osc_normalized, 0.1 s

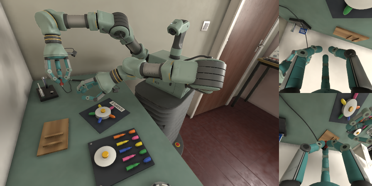R 597 -254 1010, 20 38 -90, 28 86 42, 6, tips 0 -10 146, 9 6 147, -11 6 146. L 563 -147 978, 66 -56 -50, 9 72 -69, 20, tips 0 18 146, 16 -9 146, -15 -9 147. Base. Camera 793 314 1324, -67 -48 -57, -63 77 10

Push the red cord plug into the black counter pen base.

[0.000, 0.000, 0.000, 0.000, 0.000, 0.000, 1.00, 0.000, 0.000, 0.000, 0.000, 0.000, 0.000, 0.000, 0.000, 0.000, 0.000, 0.000, 0.000, 0.000, 0.000, 0.000, 0.71, 0.000, 0.000, 0.000, 0.000, 0.000, 0.000, 0.000, 0.000, 0.000, -0.001, -0.002, 0.003]
